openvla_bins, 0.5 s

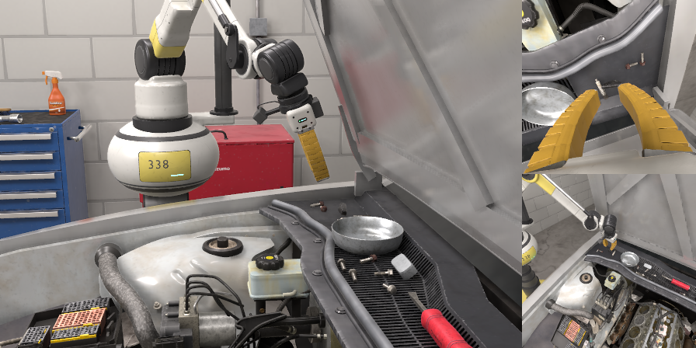R 128 -3 1316, 34 86 39, -10 -38 92, 31. Camera 440, 0 -97 -25

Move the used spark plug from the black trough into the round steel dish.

179 172 137 120 108 113 71
